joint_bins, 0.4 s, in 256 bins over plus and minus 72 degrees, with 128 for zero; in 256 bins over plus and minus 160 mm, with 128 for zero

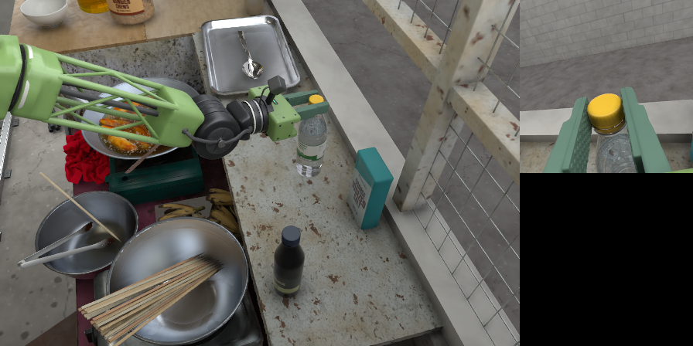R joints -10 75 51 -5 -28 4, 1354 250 212, 97 22 -14, 23 -97 0, 29. Torso joints 941. Base. Camera 1070 -384 774, 16 64 -75, 97 -25 -1

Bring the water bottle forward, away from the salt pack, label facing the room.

120 120 149 179 110 91 62 128 128 128 128
